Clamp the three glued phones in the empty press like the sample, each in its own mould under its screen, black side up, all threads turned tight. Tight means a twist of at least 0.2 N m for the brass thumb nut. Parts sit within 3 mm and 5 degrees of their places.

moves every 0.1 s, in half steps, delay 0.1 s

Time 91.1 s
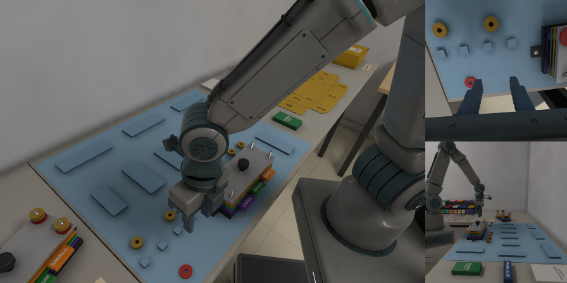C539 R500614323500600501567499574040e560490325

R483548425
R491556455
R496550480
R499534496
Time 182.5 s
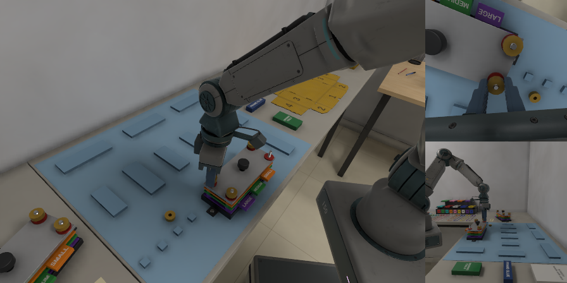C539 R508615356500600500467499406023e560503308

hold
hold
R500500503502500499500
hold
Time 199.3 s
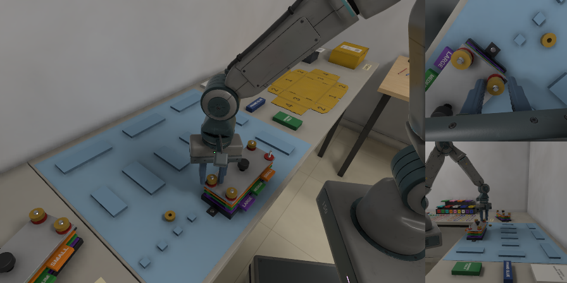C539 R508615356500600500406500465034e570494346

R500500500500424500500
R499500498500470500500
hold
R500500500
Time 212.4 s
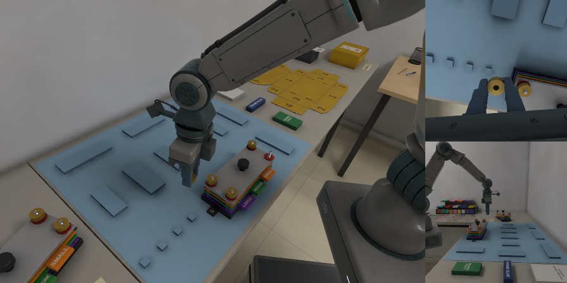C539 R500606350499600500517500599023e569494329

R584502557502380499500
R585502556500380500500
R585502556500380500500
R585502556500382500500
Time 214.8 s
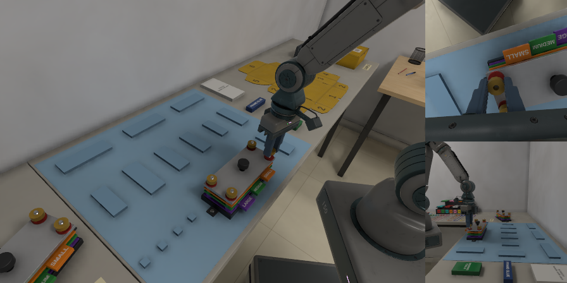C539 R550614383500600500422500437023e591487346

hold
R500502500500550500500
R500502500500600500500
R500502500500626500500
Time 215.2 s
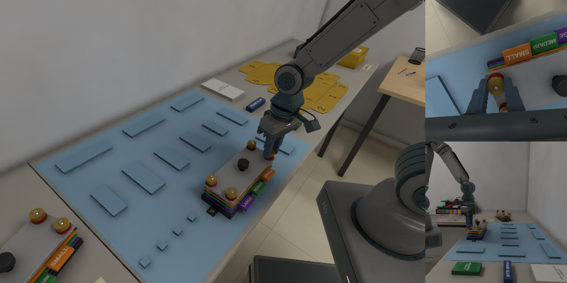C539 R549614383500600500416500446023e590487346

R500500500500628500500
R500500500500628500500
R498500501500628500500
R498500501500626500500
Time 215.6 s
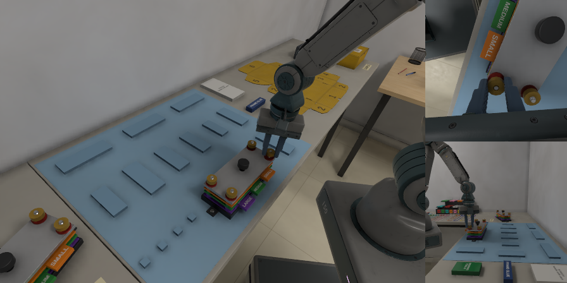C539 R549614383500600500405500531023e589487344

R498500501500626500500
R498500501500628500500
R498500501500628500500
R501500502500628500500e487502485
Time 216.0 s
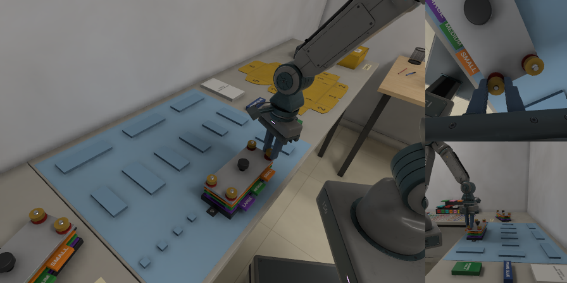C539 R549615383500600500465500594023e588488343

R501500502498628501500
R501500502500626500500
R501500502500626500500
R501500502500628500500
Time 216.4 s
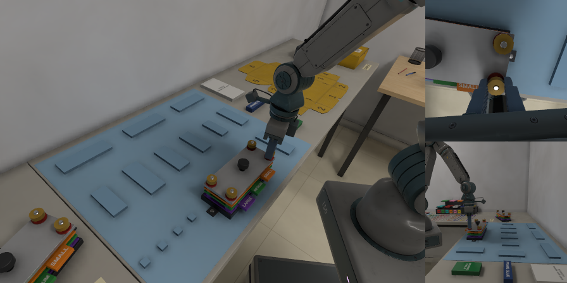C539 R549615383500600500552500586023e585488340

R501500502500628500500
R501500502500628500500
R501500502500626500500
R501500502500626500500e477506473
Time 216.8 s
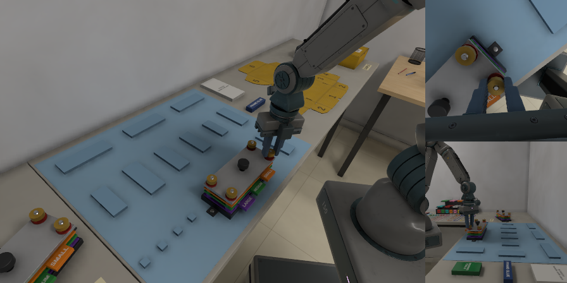C539 R549615383500600500599500513023e582489337

R501500502500628500500
R501500502500628500500
R501500502500628500500
R501500502500626500500
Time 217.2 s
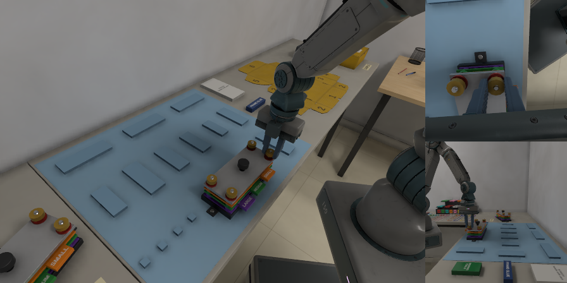C539 R549615383500600499572500430023e577490332

R501500502502626499500
R501500502502628499500
R501500502500628500500
R501500502502628499500
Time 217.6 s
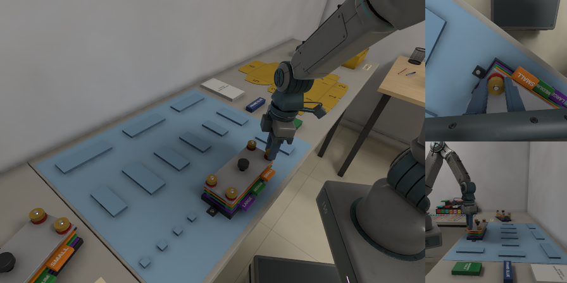C539 R549615383500600499479499402023e566496321

R501500502502626499500
R501500502502628499500
R501500502500620500500
R501500502500578500500
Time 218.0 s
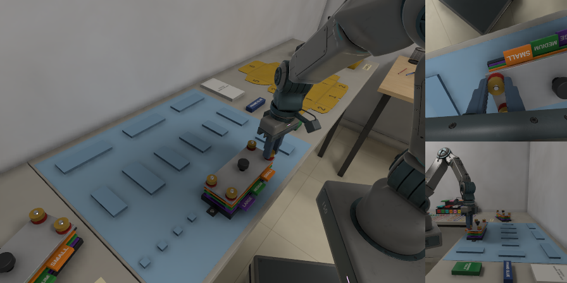C539 R549615383499600499416499445023e557503313

hold
hold
R501500502502500499500
hold
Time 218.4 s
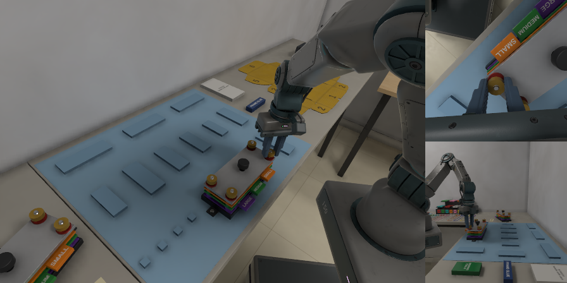C539 R549615383499600499403499477023e552508309

hold
R501500502500450500511
R501500502500400500500
R501500502500374500500
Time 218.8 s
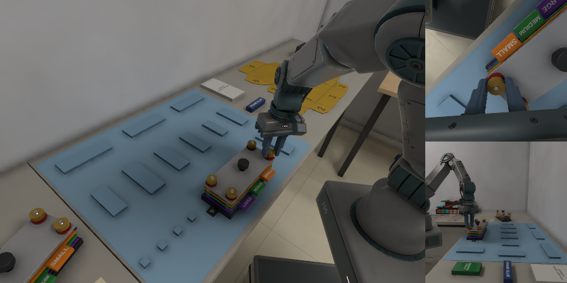C539 R549615383500600500406500467034e553507310

R500500500502372499500
R499500498502372499500
R500500500500372500500
R500500500500374500500
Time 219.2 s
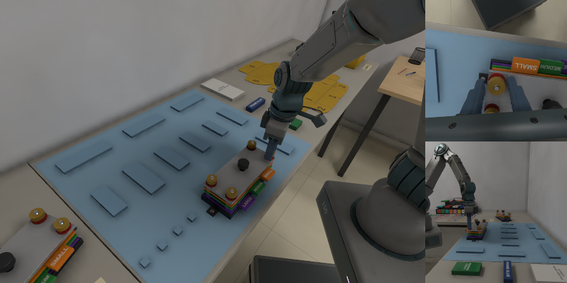C539 R549615383500600500478500402034e568495322

R500498500500374500500
R500498500499374498500
R500500500499374498500
R500500500500374500500
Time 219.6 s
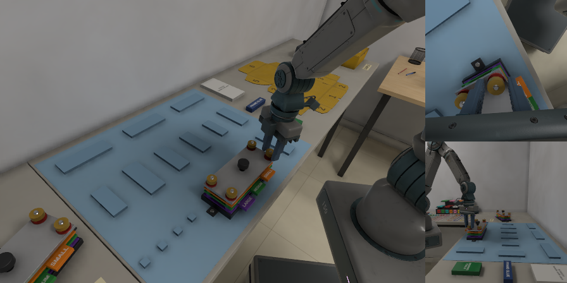C539 R549615383500600500553500415034e575491330

R500500500500374500500
R500500500500374500500
R500500500500374500500
R500498500500372500500
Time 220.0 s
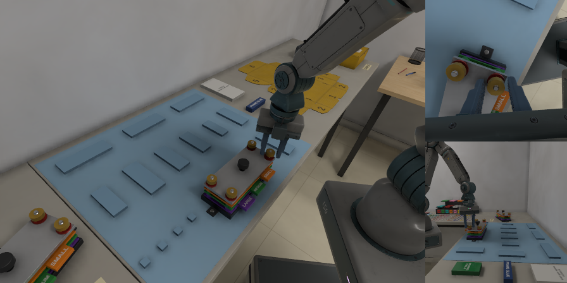C539 R549615383500600500599500489034e581489336

R500500500500372500500
R500500500500374500500
R500500500500374500500
R500500500500374500500
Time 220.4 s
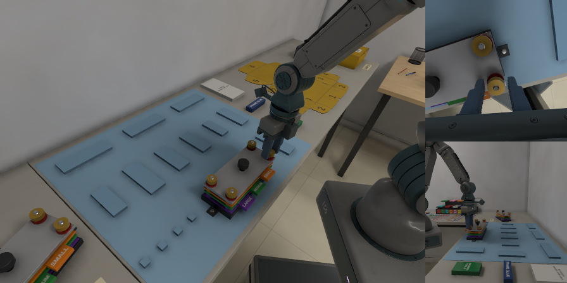C539 R549615383499600500571500571034e585488340

R500500500500374500500
R500500500500372500500
R500500500500372500500
R500500500502372499500
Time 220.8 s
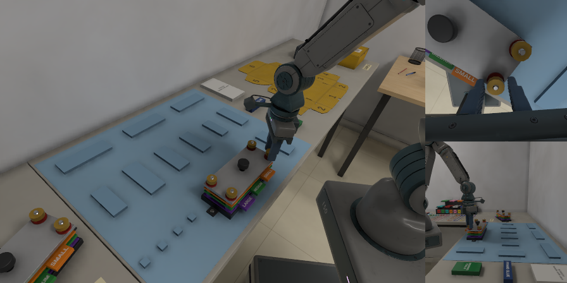C539 R549615383499600500489500599034e587488343

R500500500502374499500
R500500500500374500500
R500500500500374500500
R500500500500372500500
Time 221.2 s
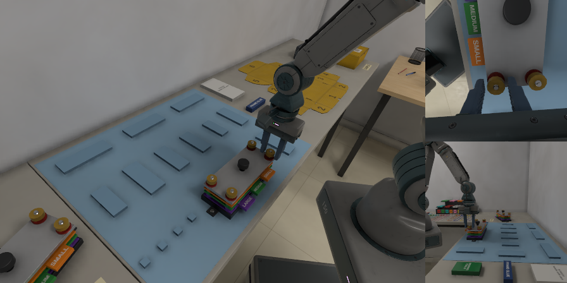C539 R549615383500600500410500544034e589487345

R500500497500380500500e501500502
R500500500500422500500
hold
hold
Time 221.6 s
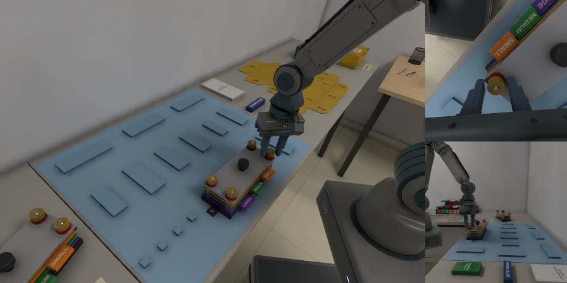C539 R549615383500600500402500479034e589487345

hold
R500500500500506500479
R500500500500518500500
R500500500500558500500
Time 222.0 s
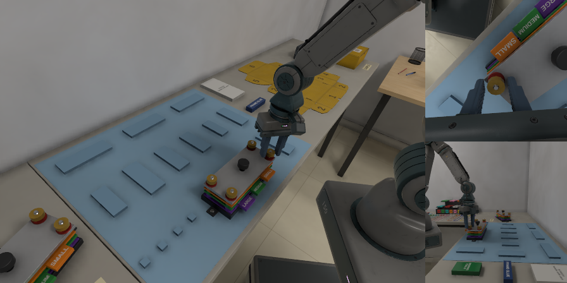C539 R549615383500600500402500480023e589487345

R500500500500600500500
R500500500500622500500
R500500500500628500500
R500500500500628500500
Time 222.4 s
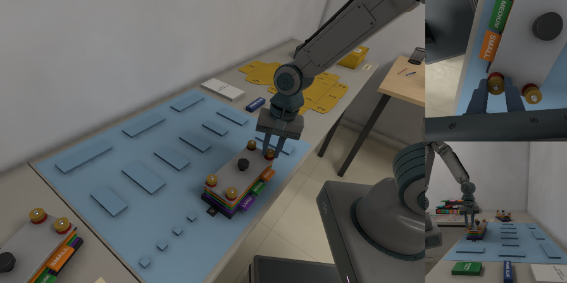C539 R549615383500600500407500536023e589487345

R500500500500628500500
R500500500500626500500
R500500500500626500500
R500500500500628500500
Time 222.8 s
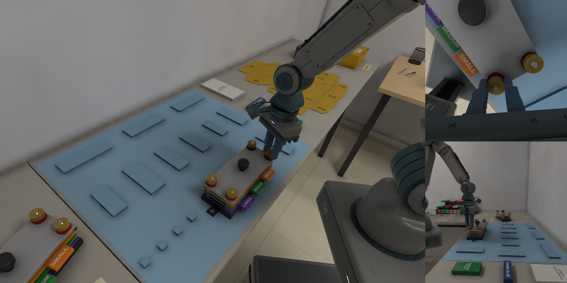C539 R549615383500600500470500595023e587488343

R500500500500628500500
R500500500500628500500
R500500500500626500500e484502482
R500500500500626500500
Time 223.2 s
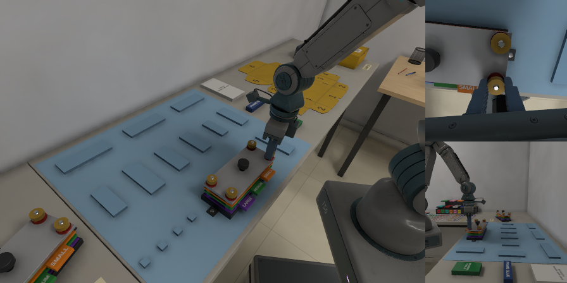C539 R549615383500600500556500583023e585488341

R501500502500628500500
R501500502500628500500
R501500502500628500500
R501500502500626500500
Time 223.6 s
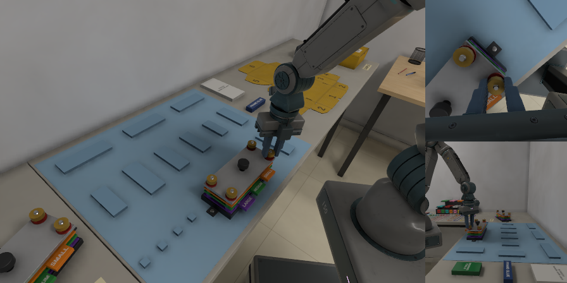C539 R549615383500600500600500507023e582489337

R501500502500626500500e473510468
R501500502500628500500
R501500502502628499500
R501500502502628499500
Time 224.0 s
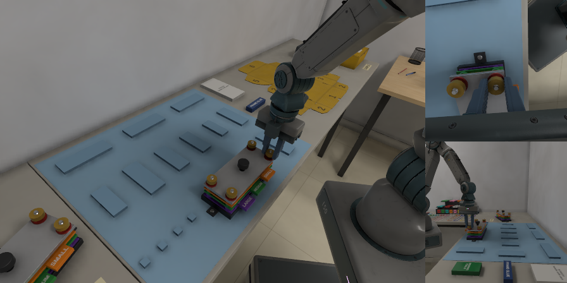C539 R549615383500600500568500427023e577491331

R501500502500626500500
R501500502500626500500
R501500502502626499500
R501500502502628499500
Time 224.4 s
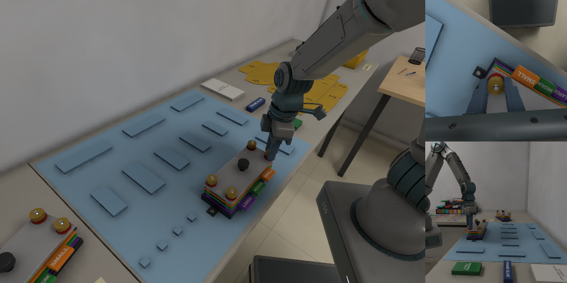C539 R549615383499600500485499401023e568495323

R501500502500628500500
R501500502500626500500
R501500502500618500500
R501500502500578497500
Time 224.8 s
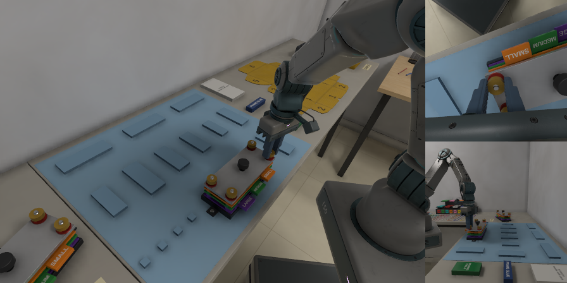C539 R549615383499600500409499460023e553507310

hold
hold
R501500502500500500500
hold
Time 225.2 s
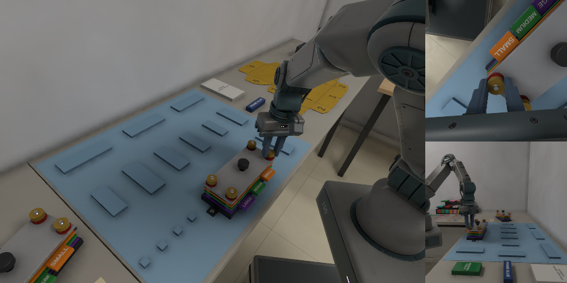C539 R549615383499600500402499483023e551510308

hold
R501500502500448500511
R501500502500398500500
R502500499500374500500
R500500497500374500500
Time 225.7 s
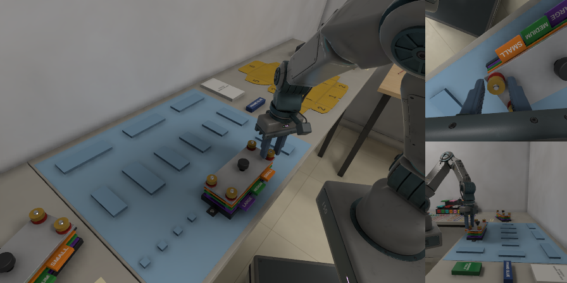C539 R549615383499600500419499442034e558502314

R499500498500372500500
R501500502500372500500
R501500502500374500500
R500498500500374500500
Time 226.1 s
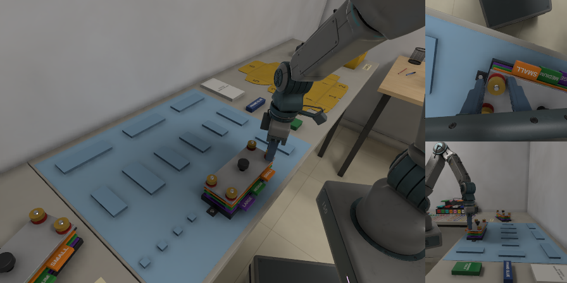C539 R549615383500600500484500401034e567496322

R500498500500374500500
R500500500500374500500
R500500500500374500500
R500500500500372500500
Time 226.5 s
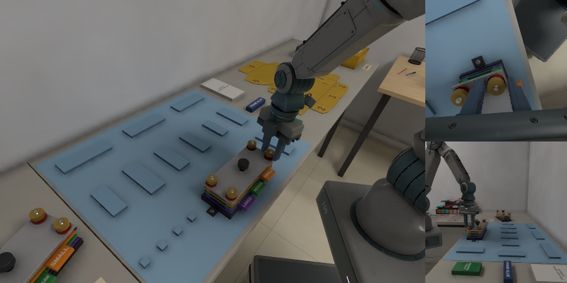C539 R549615383500600500567500425034e577491331

R500500500500372500500
R500500500500374500500
R500500500500374500500
R500500500500374500500
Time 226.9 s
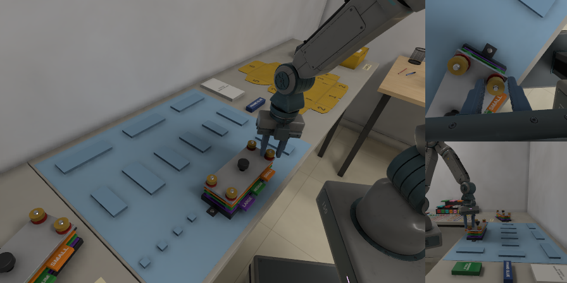C539 R549615383500600500599500517034e583489338

R500500500500374500500
R500500500500374500500
R500500500500372500500
R500500500500372500500
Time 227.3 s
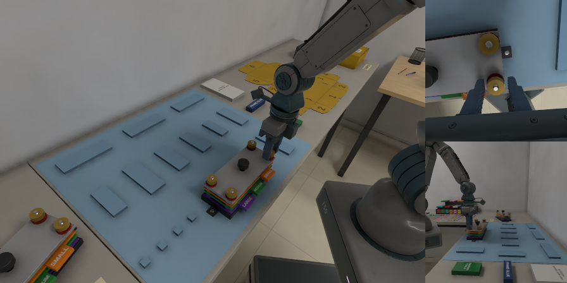C539 R549615383500600500548500588034e586488342

R499498498500374500500
R499498498500374500500
R500500500500372500500
R500500500500372500500
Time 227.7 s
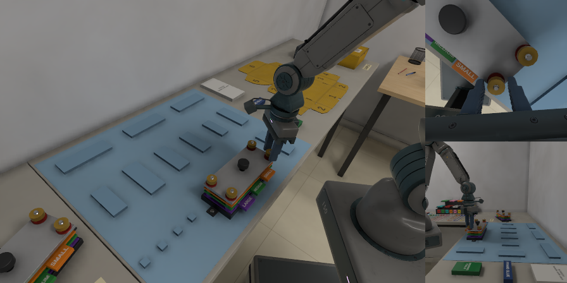C539 R549615383500600500472500596034e588488343

R500500500500374500500
R500500500501374502500
R500500500501374502500
R500500500500380500500
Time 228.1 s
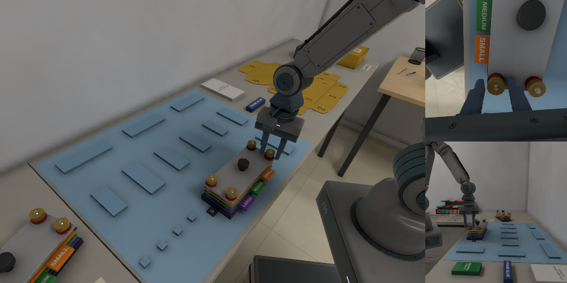C539 R549615383500600500408500538034e589488345

R500500500500422500500
R500500500500468500500
hold
hold
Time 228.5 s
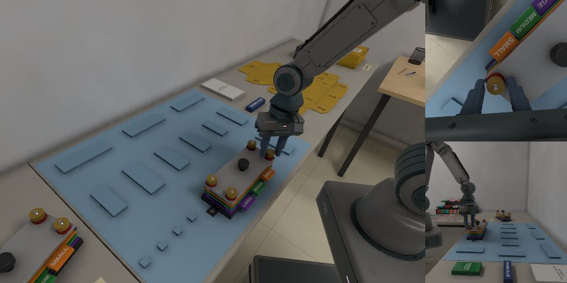C539 R549615383500600500402500482034e590488346

R500500500500506500479
R500500500500516500500
R500500500500556500500
R498500501500596500500e488500489
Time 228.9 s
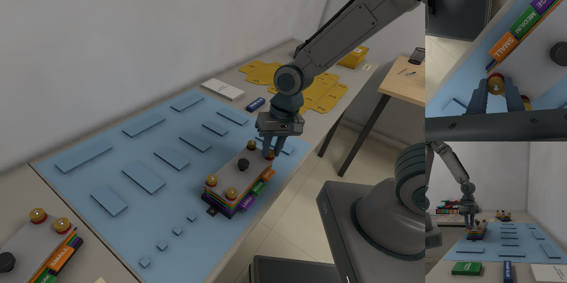C539 R549615383500600500401500490023e590488346

R500500500500620500500
R500500500500624500500
R500500500500626500500
R501500502500626500500
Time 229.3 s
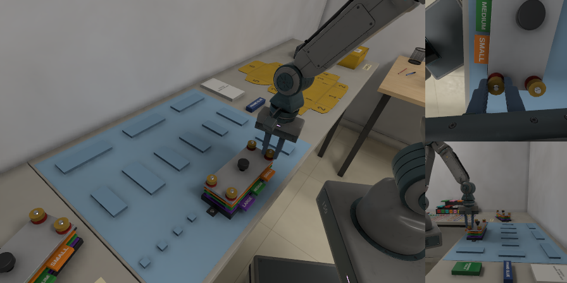C539 R549615383500600500419500558023e588488344

R501500502500626500500
R501500502500626500500
R501500502500626500500
R501500502500626500500
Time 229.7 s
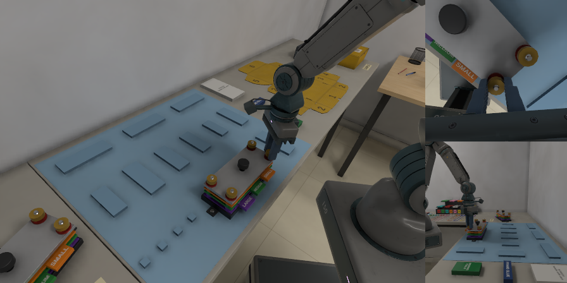C539 R549615383500600500494500600023e587488342

R501500502500626500500
R500500500500624500500
R500500500500624500500
R500500500500626500500e482504479
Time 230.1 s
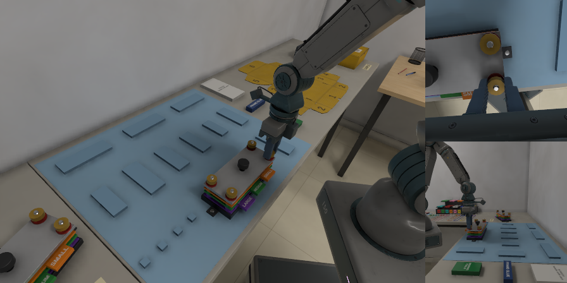C539 R549615383500600500580500560023e584488339

R500500500500626500500
R500500500500626500500
R501500502500626500500
R501500502500626500500
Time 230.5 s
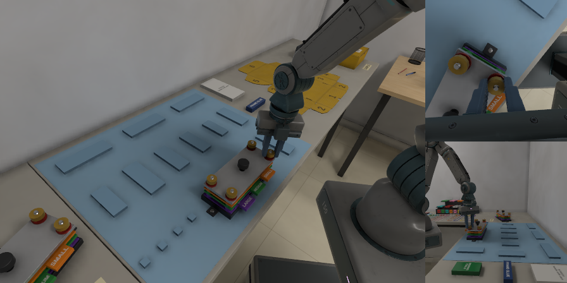C539 R549615383500600500599500486023e581489336

R501500502500624500500e469510466
R500500500500624500500
R500500500500624500500
R501500502502626499500
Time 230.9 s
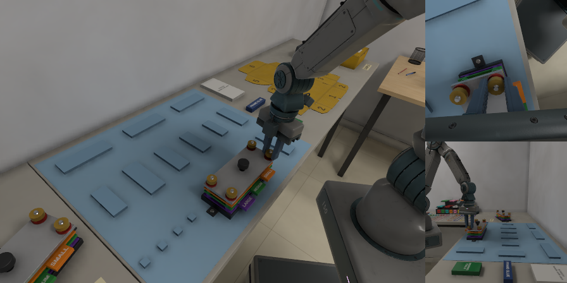C539 R549615383500600499543500410023e573492328

R501500502502626499500
R501500502502626499500
R501500502502624499500
R501500502502624499500
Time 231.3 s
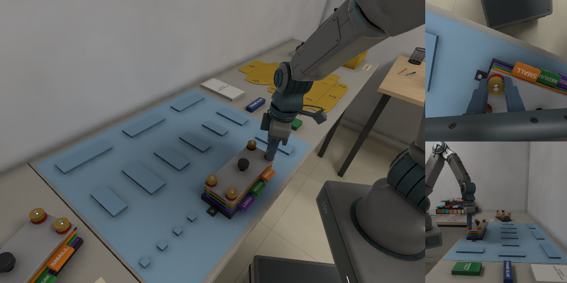C539 R549615383500600499456499410023e563499318

R501500502502626499500
R501500502502618499500
R501500502502576499500
R501500502502530499500
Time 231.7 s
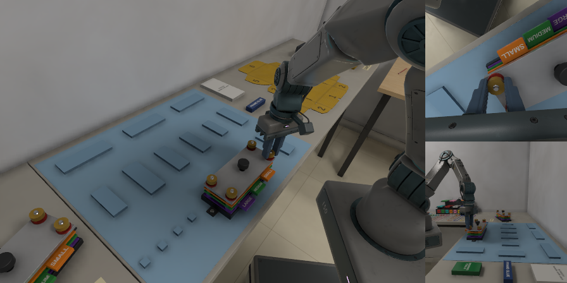C539 R549615383499600499407499464023e554506311

hold
hold
R501500502500450500511
R501500502500400500500
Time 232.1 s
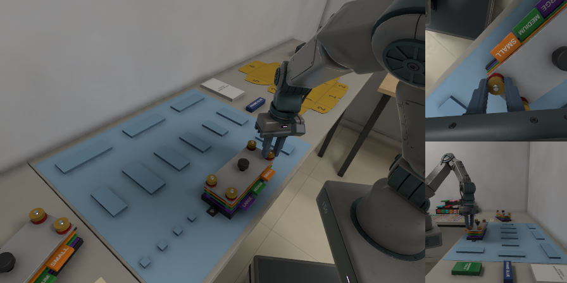C539 R549615383500600500403499477023e552508309

R501500502500374500500
R500500500502372499500
R499500498502372499500
R500500500500374500500
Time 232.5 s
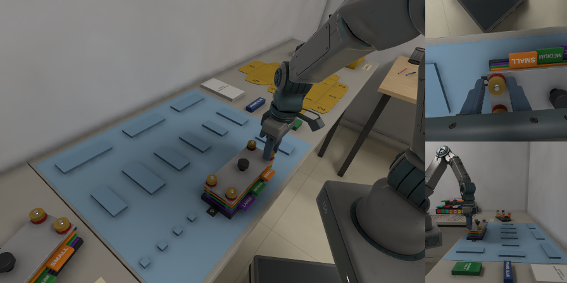C539 R549615383500600500447500415034e562499318

R500500500500374500500
R500500500500374500500
R500500500500374500500
R500500500500374500500
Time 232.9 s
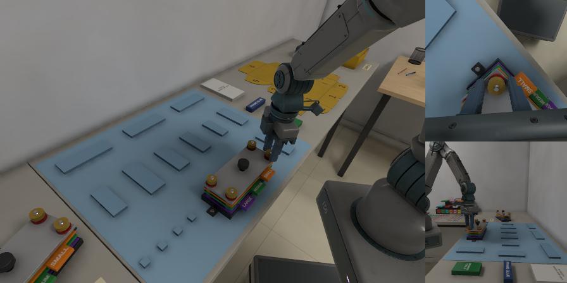C539 R549616383500600500533500406034e573492328

R500498500500374500500
R500498500500372500500
R500500500499372498500
R500500500499374498500
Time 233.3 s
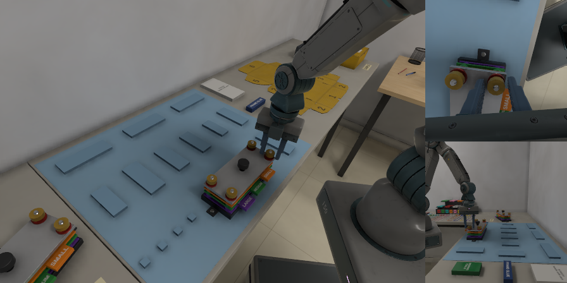C539 R549615383499600500594501467034e580489335

R500500500500374500500
R500500500501374502500
R500500500500374500500
R500500500500374500500
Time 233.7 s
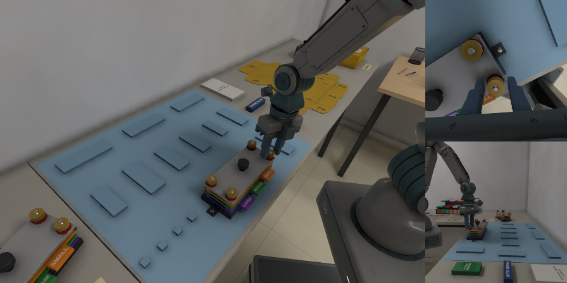C539 R549615383499600500585500553034e584488340

R500500500500372500500
R500500500500372500500
R500500500502374499500
R500500500500374500500
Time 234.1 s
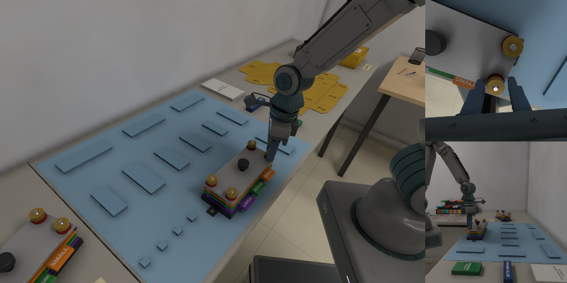C539 R549615383500600500511500599034e586488343

R502500499500374500500
R500500500500372500500
R499500498500372500500
R500500500500372500500
